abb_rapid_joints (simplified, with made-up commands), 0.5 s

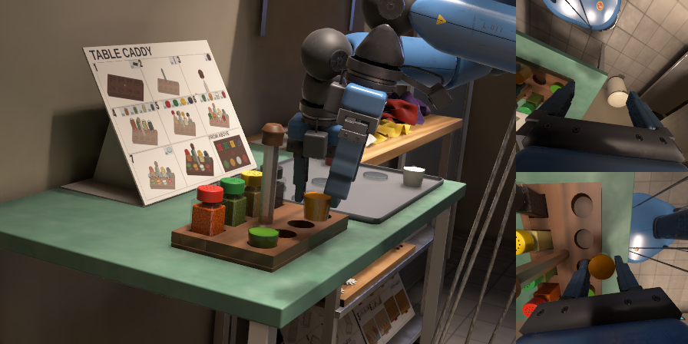R joints -46 5 88 -7 -99 -45, 347 25 92, 0 -17 -98, -100 -1 0, 46. L joints 6 -33 134 0 -91 1, 267 238 174, 17 3 -98, -12 99 0, 94. Torso joints 830. Base. Camera 46 1284 422, 30 -93 -23, -94 -32 8
T_ROB_R: MoveAbsJ [-46.3,4.7,87.7,-7.2,-99.5,-45.2], v10, fine, tool0;
T_ROB_R: g_MoveTo 45.6;
T_ROB_L: MoveAbsJ [6.4,-33.5,134.3,-0.4,-90.8,0.6], v10, fine, tool0;
T_ROB_L: g_MoveTo 94.0;
Set_torso [830.2];
Set_base [0.0,0.0,0.0];

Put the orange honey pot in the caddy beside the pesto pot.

T_ROB_R: MoveAbsJ [-43.7,12.0,75.2,-7.9,-93.3,-51.6], v150, fine, tool0;
T_ROB_R: g_MoveTo 43.4;
T_ROB_L: MoveAbsJ [6.7,-33.6,134.4,-0.3,-90.7,0.3], v10, fine, tool0;
Set_base [0.1,0.1,0.0];
